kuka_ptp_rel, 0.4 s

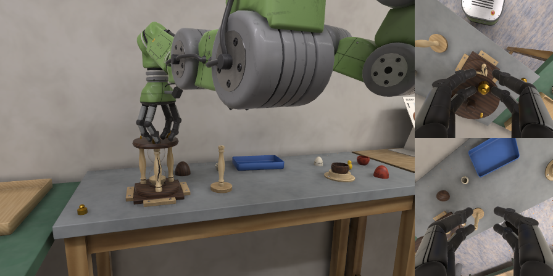R joints 0 2 97 16 116 153 -100, 543 -194 262, 0 0 -100, -80 -60 0, 37, tips 18 -27 147, 18 26 147, -18 26 147, -18 -26 147. L joints -11 -1 84 27 55 -142 -14, 543 105 191, 0 0 -100, -16 99 -1, 28, tips 18 22 147, 18 -22 147, -18 -22 146, -18 22 146. Torso joints 819. Base. Camera -131 440 334, 79 -58 -20, -60 -80 -1

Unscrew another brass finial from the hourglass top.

R: PTP_REL {A1 0.01, A2 0.12, A3 -0.06, A4 0.18, A5 -0.54, A6 0.64, A7 -0.56}
R: GRIP(36.9)
L: PTP_REL {A1 1.72, A2 1.75, A3 -5.90, A4 6.68, A5 3.88, A6 -5.18, A7 -48.70}
L: GRIP(28.1)
SET_torso({t1 -1.4})
